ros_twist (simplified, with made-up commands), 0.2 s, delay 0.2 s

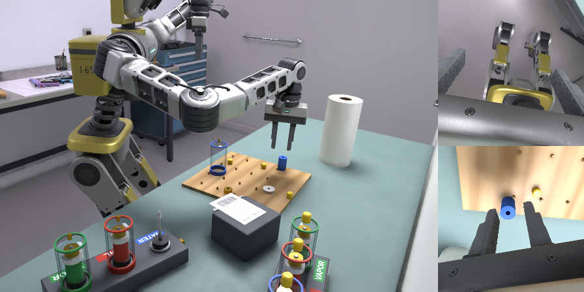R 508 -229 95, -1 0 -100, -98 21 1, 32. L 255 115 287, 0 0 -100, 0 -100 0, 110. Base. Camera 311 -1145 476, 2 92 -39, 100 0 5

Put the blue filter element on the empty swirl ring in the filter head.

right_twist: {linear: {x: 0.010, y: 0.007, z: -0.023}, angular: {x: -0.01, y: 0.01, z: 0.07}}
right_gripper: {position: 0.032}
left_twist: {linear: {x: 0.000, y: 0.000, z: 0.000}, angular: {x: 0.00, y: 0.00, z: 0.00}}
left_gripper: {position: 0.110}
cmd_vel: {linear: {x: 0.000, y: 0.000}, angular: {z: 0.00}}
